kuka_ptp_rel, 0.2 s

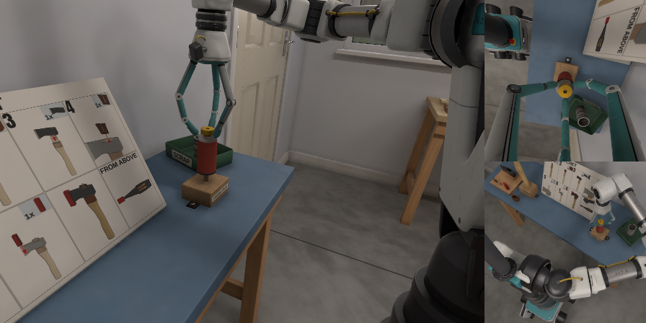R joints 94 54 -79 110 -90 98 -99, 483 -189 169, 0 0 -100, 90 -43 0, 39, tips 0 -26 199, 22 13 199, -22 13 199. Torso joints 254. Camera 246 391 392, 23 -87 -43, -95 -29 8

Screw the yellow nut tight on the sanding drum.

PTP_REL {A1 0.66, A2 0.22, A3 -0.79, A4 0.08, A5 0.35, A6 -0.52, A7 -23.88}
GRIP(38.9)
